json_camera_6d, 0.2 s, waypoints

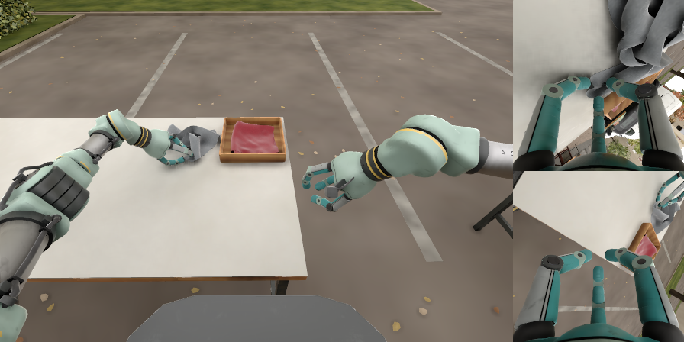R 136 43 558, -49 34 80, -7 -93 36, 24, tips 0 -20 146, 17 10 146, -18 10 147. L -250 -59 834, 52 23 82, -25 -88 41, 29, tips 0 22 147, 20 -11 147, -20 -11 147. Base. Head 0 45. Camera 1397, 0 -70 -71
{"right": {"position": [0.136, 0.043, 0.558], "rotation": [-0.869, -0.117, -0.481, -0.071, -0.932, 0.355], "gripper": 0.024, "thumb": [0.000, -0.020, 0.146], "index": [0.017, 0.010, 0.146], "middle": [-0.018, 0.010, 0.147]}, "left": {"position": [-0.250, -0.059, 0.834], "rotation": [-0.818, 0.413, 0.400, -0.246, -0.880, 0.407], "gripper": 0.029, "thumb": [0.000, 0.022, 0.147], "index": [0.020, -0.011, 0.147], "middle": [-0.020, -0.011, 0.147]}, "base": [0.000, 0.000, 0.000], "head": [0.002, 0.784]}

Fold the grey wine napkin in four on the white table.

{"right": {"position": [0.136, 0.043, 0.558], "rotation": [-0.869, -0.117, -0.481, -0.071, -0.932, 0.355], "gripper": 0.024, "thumb": [0.000, -0.020, 0.146], "index": [0.017, 0.010, 0.146], "middle": [-0.017, 0.010, 0.147]}, "left": {"position": [-0.250, -0.059, 0.835], "rotation": [-0.818, 0.414, 0.400, -0.246, -0.880, 0.406], "gripper": 0.012, "thumb": [0.000, 0.013, 0.143], "index": [0.009, -0.005, 0.142], "middle": [-0.009, -0.005, 0.142]}, "base": [0.000, 0.000, 0.000], "head": [0.003, 0.784]}
